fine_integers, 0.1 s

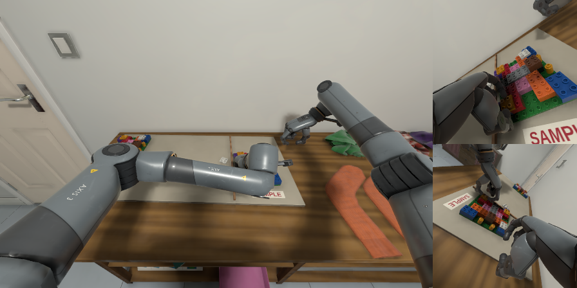R 678 -297 101, 0 1 -100, 4 100 1, 16, tips 17 23 108, 26 69 109, 6 44 75, -13 40 66. L 537 -92 41, 0 -1 -100, -96 -28 0, 14, tips 17 -25 108, 26 -66 109, 6 -45 64, -14 -43 57. Base. Head 3 38. Camera 136 4 505, 79 4 -61, 5 -100 0
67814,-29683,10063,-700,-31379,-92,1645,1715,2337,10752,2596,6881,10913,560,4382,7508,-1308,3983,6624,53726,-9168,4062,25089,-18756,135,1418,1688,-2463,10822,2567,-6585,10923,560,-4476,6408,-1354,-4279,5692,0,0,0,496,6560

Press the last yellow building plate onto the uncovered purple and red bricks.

67842,-29702,10032,-697,-31369,-123,1623,1682,2314,10752,2569,6891,10908,560,4424,7460,-1323,3976,6693,53738,-9175,4044,25066,-18767,62,1650,1687,-2256,10824,2567,-6788,10935,560,-4478,6398,-1346,-4306,5769,-3,0,1,491,6560
